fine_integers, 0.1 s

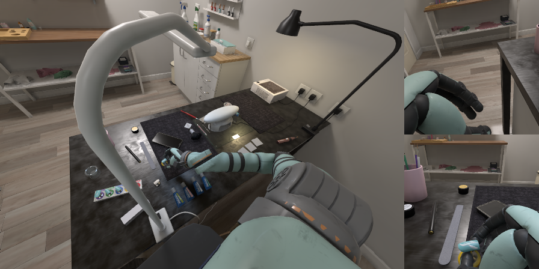R 435 -160 59, 27 65 -71, 92 -38 1, 0, tips 15 29 90, 16 45 92, 5 36 59. L 418 311 117, 10 -56 -82, -99 -17 0, 17, tips 13 -24 104, 20 -54 105, 6 -54 106. Base. Head -40 41. Camera 143 -55 578, 46 -49 -74, -64 -76 11
43488,-16047,5937,-21328,-14303,-8892,0,1457,2880,9027,1574,4470,9163,525,3646,5898,41820,31098,11692,20486,-17223,6393,1716,1261,-2438,10406,1962,-5399,10502,589,-5429,10570,0,0,0,-7064,7110

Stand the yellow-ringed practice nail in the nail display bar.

43640,-10897,5589,-20696,-14946,-8619,16,1449,2932,8969,1644,4228,9038,517,3643,5885,41814,31105,11689,20473,-17217,6409,1738,1256,-2423,10408,1960,-5395,10504,588,-5498,10507,0,0,-3,-7034,7108
